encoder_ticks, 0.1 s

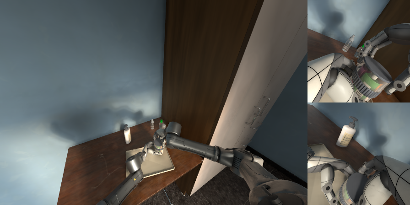R joints 26 49 -42 111 32 -63 41, 627 -257 103, -1 2 -100, 97 26 -1, 66, tips 12 11 134, 26 92 136, 6 94 135, -11 86 131. L joints 36 -4 -56 46 -19 8 124, 630 -257 45, -11 -93 -34, -99 11 0, 61, tips 12 -11 134, 25 -88 135, 7 -89 135, -11 -88 131. Torso joints 787. Base. Camera 141 -34 742, 82 -30 -48, -35 -94 0
2348,2611,1570,3312,2413,1326,2512,66,12,11,134,26,92,136,6,94,135,-11,86,131,2452,2006,1408,2570,1832,2134,3460,61,12,-11,134,25,-88,135,7,-89,135,-11,-88,131,787,0,0,2048

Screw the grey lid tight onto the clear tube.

2346,2605,1572,3314,2402,1317,2527,51,15,50,125,24,68,132,6,78,133,-11,82,130,2453,2006,1407,2571,1833,2133,3463,46,12,-50,125,24,-69,133,6,-76,132,-10,-82,131,787,0,0,2048
